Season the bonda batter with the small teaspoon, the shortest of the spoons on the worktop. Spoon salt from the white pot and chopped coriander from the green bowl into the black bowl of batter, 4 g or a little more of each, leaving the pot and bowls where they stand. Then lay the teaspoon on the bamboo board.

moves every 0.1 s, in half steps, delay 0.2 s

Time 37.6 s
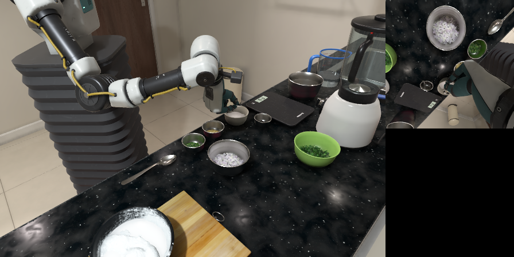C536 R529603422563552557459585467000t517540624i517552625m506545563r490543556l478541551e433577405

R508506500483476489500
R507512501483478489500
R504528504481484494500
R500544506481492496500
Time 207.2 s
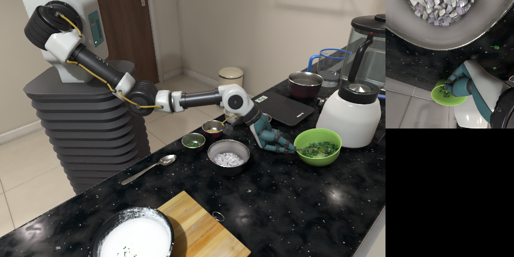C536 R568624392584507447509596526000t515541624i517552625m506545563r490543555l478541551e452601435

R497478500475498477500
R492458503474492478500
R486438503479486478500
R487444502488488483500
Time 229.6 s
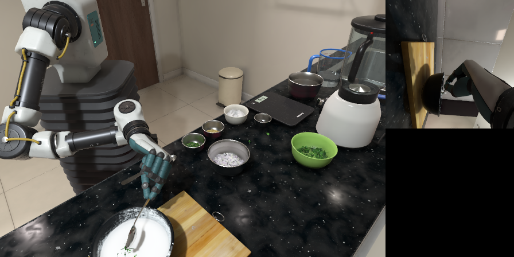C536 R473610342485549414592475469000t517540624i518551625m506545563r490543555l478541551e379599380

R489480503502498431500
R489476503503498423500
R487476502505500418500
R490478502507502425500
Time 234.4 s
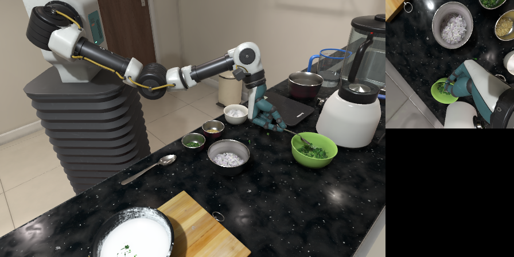C536 R559607396575543450454588507000t516540624i518551625m506545563r490543555l478541551e464587439

hold
R501500490487494505500
R503504476475488509500
R504506469469486512500
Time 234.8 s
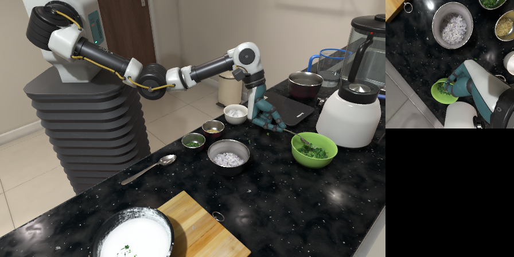C536 R559607395575543450453588504000t516540624i518551625m506545563r490543555l478541551e464587439

R504506469471488511500
R505508474475490509500
R504510481481492509500
R504514490488494510500
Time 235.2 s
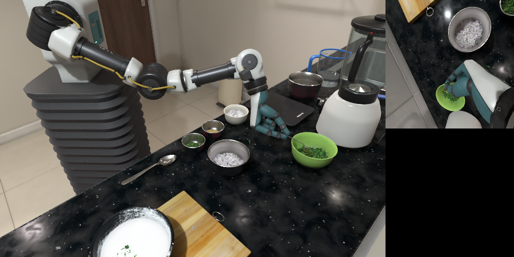C536 R560609388577539449446583483000t516540624i518551625m506545563r490543555l478541551e464586438

R506518497493498510500
R507522504492494503500
R509520508486488492500
R507524510478482485500
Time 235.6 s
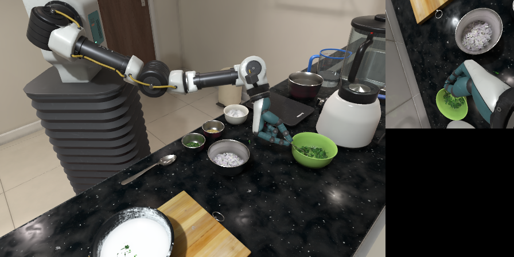C536 R562613387576539449443578475000t516540624i518551625m506545563r490543555l478541551e466584438

R509520511477480481500
R509516517482486481500
R509512522488492481500
R511510529494496483500
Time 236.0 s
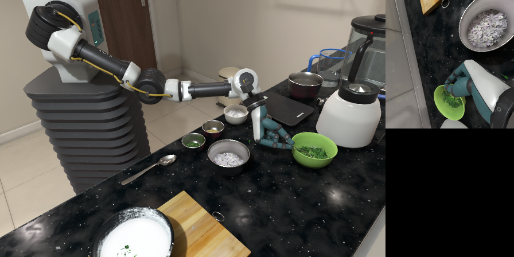C536 R564617389585524454455579458000t516540624i518551625m506545563r490543555l478541551e460593440

R510510531498498485500
R511504529502500483500
R510502528508502483500
R508498524515508481500
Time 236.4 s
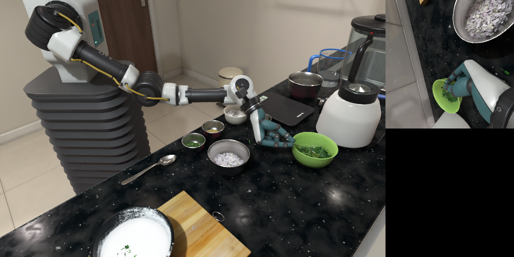C536 R567620395588513455465583456000t516540624i518551625m506545563r490543555l478541551e458595442

R505496521522512479500
R502494518526514481500
R498496517529512480500
R496498513529512478500
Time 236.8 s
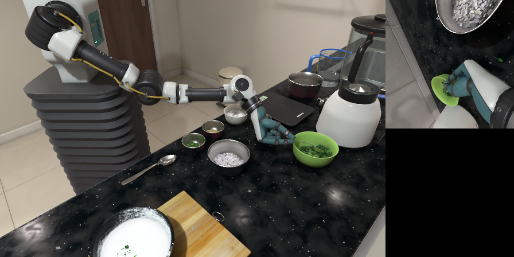C536 R569620398586508450474592470000t516540624i518551625m506545563r490543555l478541551e459594444

R493502510527512476500
R493500507526510475500
R492502506526508472500
R492502503526508472500
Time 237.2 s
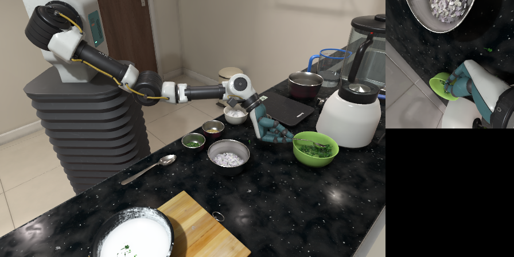C536 R568620400583505444488599490000t516540624i518551625m506545563r490543555l478541551e456597445

R492502503524506471500
R486496501519504468500
R480492498513500466500
R477480487507494469500
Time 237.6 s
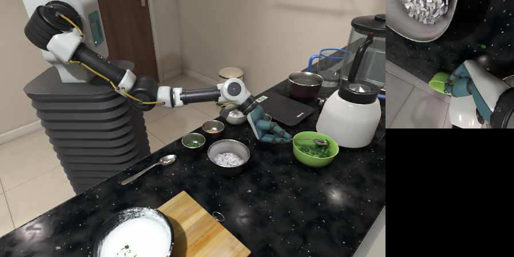C536 R566621400580498441509599508000t516540624i518551625m506545563r490543555l478541551e451602444

R476470475503486470500
R477460463495478476500
R482458461491476483500
R489468474491482492500
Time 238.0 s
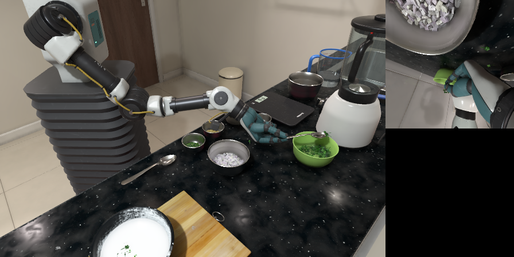C536 R562616396583483447527595512000t516540624i518551625m506545563r490543555l478541551e442610439

R495484490
hold
hold
hold
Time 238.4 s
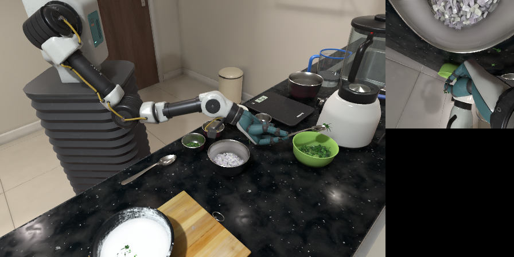C536 R561612392586478455530595511000t516540624i518551625m506545563r490543555l478541551e439612435

hold
R497496500499500499500
hold
hold
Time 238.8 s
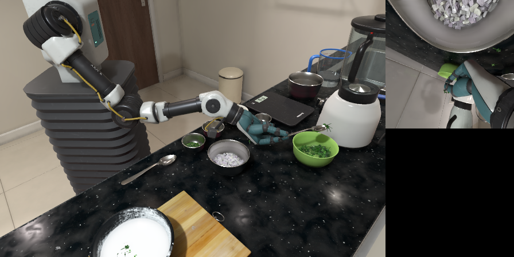C536 R561612392586478455530595511000t516540624i518551625m506545563r490543555l478541551e439612435

hold
hold
hold
hold
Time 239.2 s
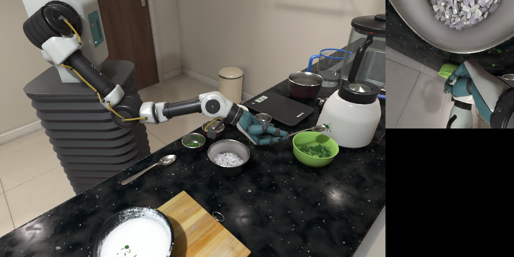C536 R561612392586477455530595510000t516540624i518551625m506545563r490543555l478541551e439612435

hold
R476488497500510500500
R450480489500522500500
R424474484501532501500
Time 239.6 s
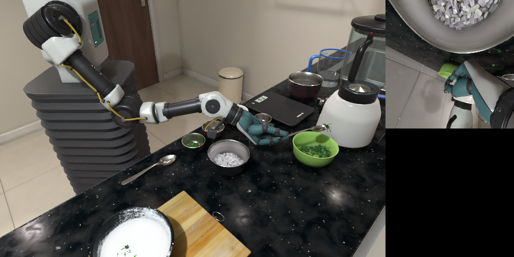C536 R560611392585477453530595510000t516540624i518551625m506545563r490543555l478541551e438612435

R410468479503538500500
R397466473503544500500
R390466466500550500500
R387472460500554500500
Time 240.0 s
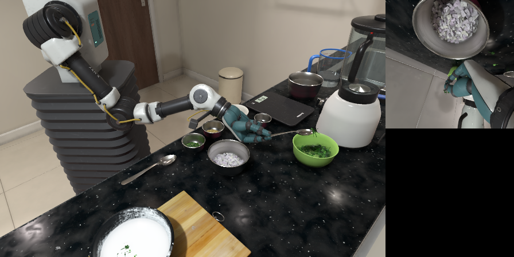C536 R539606385569479430531595503000t516540624i518551625m506545563r490543555l478541551e431617438

R388478456500556500500
R389488452500558500500
R390492448499558499500
R392496446499558499500
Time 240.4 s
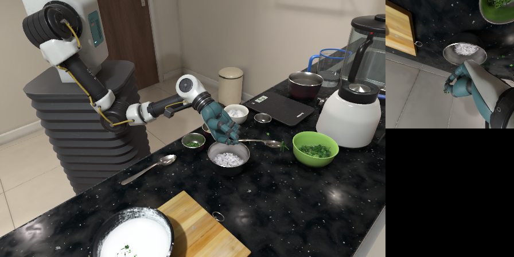C536 R519603377543480412530595493000t516540624i518551625m506545563r490543555l478541551e426619438

R392498443499558499500
R396502439500558500500
R398508433500558500500
R401514427500558500500
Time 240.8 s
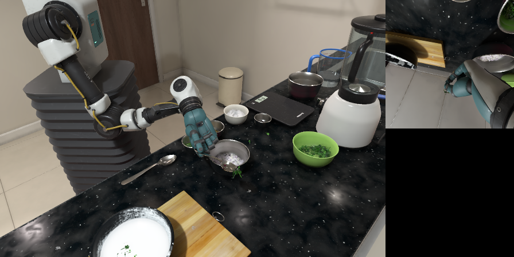C536 R496603364506479402525595481000t516540624i518551625m506545563r490543555l478541551e422620430

R407518424501558499500
R412518424501556493500
R421518429502550480500
R447512451503536459500
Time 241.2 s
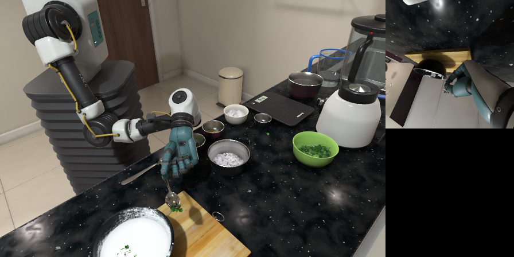C536 R476607349468480408518595473000t516540624i518551625m506545563r490543555l478541551e420617414

R475506471502522436500
R498500490500508424500
R507496498500502421500
R509494503500500421500
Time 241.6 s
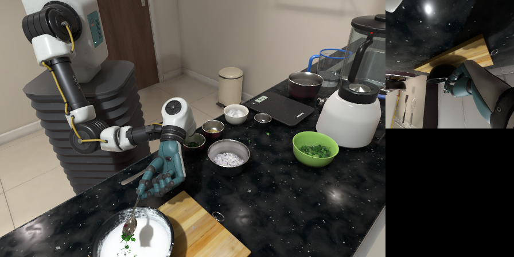C536 R469610342448499415547583469000t516540624i518551625m506545563r490543555l478541551e414614403

R509494503498500419500
R507494501498500419500
R503490500497500421500
R501488501497500421500
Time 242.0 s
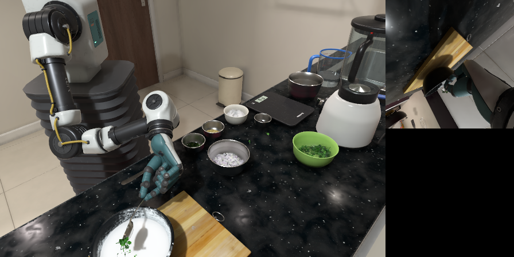C536 R471611342455526415584545469000t516540624i518551625m506545563r490543555l478541551e401612395

R500488503497500421500
R500490503498498422500
R500492503499498428500
R502494504500500453500
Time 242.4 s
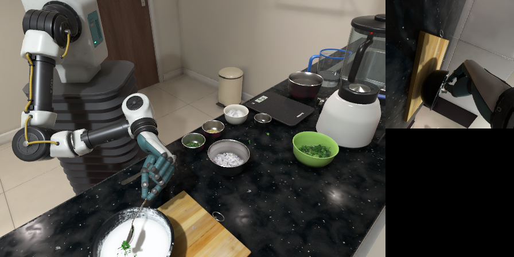C536 R472610342475545414595494470000t516540624i518551625m506545563r490543555l478541551e384603383

hold
hold
hold
hold
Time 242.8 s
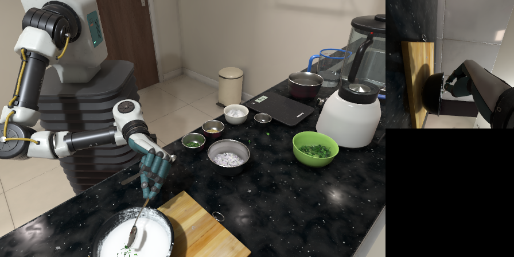C536 R472610342485549414592475470000t516540624i518551625m506545563r490543555l478541551e379598380

hold
hold
hold
hold
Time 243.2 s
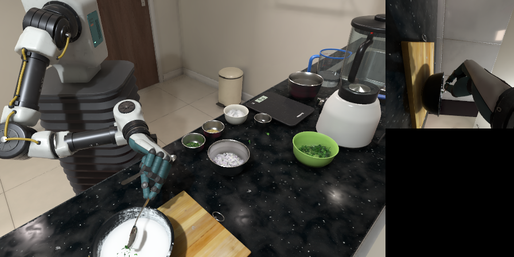C536 R472610342485549414592475470000t516540624i518551625m506545563r490543555l478541551e379598380

hold
R500496503500500494500
R496490502499500472500
R492482500499498448500
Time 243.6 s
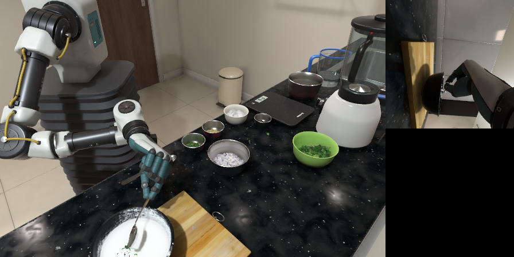C536 R472610342485549414592474469000t516540624i518551625m506545563r490543555l478541551e379598380

R490480502500496432500
R489478503503498423500
R487476502507502416500
R490478502507502428500
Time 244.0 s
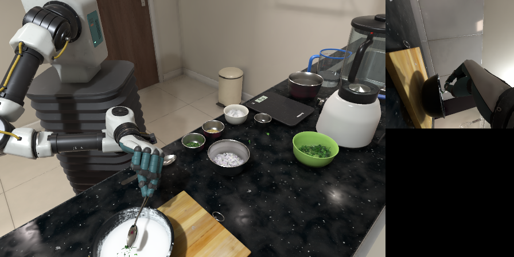C536 R471606342508551415573439470000t516540624i518551625m506545563r490543555l478541551e372584371

R496486502504502457500
R501496501500500497500
R509506503495500541500
R514514505492498574500
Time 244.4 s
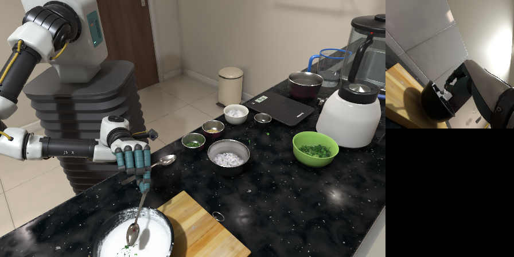C536 R470604341524549416550420467000t516540624i518551625m506545563r490543555l478541551e370583371

R514514505495500582500
R513512504497500577500
R511510502500502574500
R509508503500502574500
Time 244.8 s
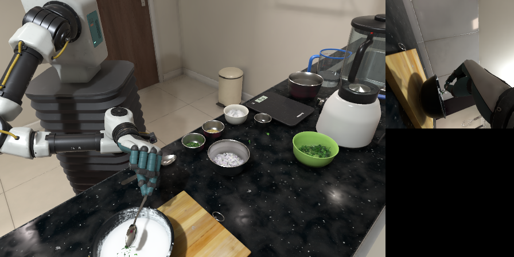C536 R471607342498551414583454470000t516540624i518551625m506545563r490543555l478541551e374588373

R507504504501500575500
R503504503500500579500
R501504501500500582500
R500504503501500588500
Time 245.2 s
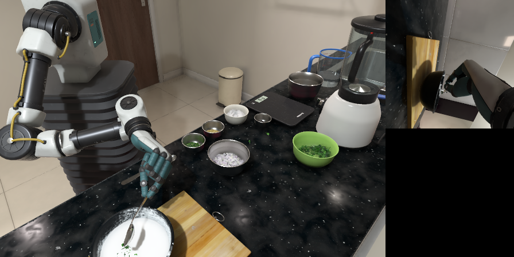C536 R472609342471543415595501469000t516540624i518551625m506545563r490543555l478541551e386604384

R497502503502500592500
R493500505502500598500
R489498503502500600500
R490496507501496599500
